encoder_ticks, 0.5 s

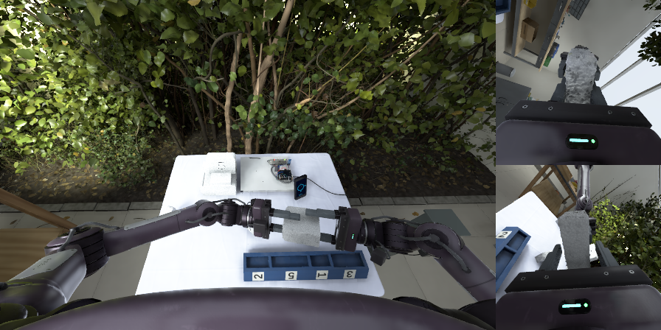R joints -41 51 18 119 -55 37 -45, 318 -176 296, 24 95 -19, 49 5 87, 66. L joints 34 31 -78 93 -19 45 -31, 319 -139 293, -24 -95 19, 49 5 87, 38. Torso joints 819. Base. Camera 129 -2 804, 62 0 -78, 0 -100 0
1582,2628,2253,3400,1419,2472,1541,66,2433,2401,1161,3105,1830,2558,1693,38,819,0,0,2048

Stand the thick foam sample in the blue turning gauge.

1587,2626,2245,3401,1422,2467,1543,32,2432,2401,1161,3107,1831,2557,1693,56,819,0,0,2048
